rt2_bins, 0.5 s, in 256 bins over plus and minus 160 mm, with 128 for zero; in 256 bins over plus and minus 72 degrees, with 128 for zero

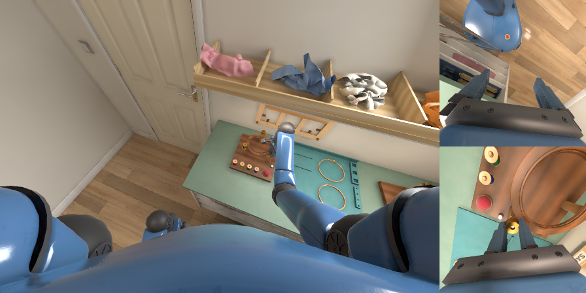R 557 -323 963, 0 0 -100, 97 23 0, 27. L 161 212 946, 0 0 -100, 0 100 0, 94. Base. Camera 100 0 1735, 55 0 -84, 0 -100 0

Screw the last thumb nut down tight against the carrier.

0 128 128 128 128 128 104 207 128 128 128 128 128 128 0 128 128 128
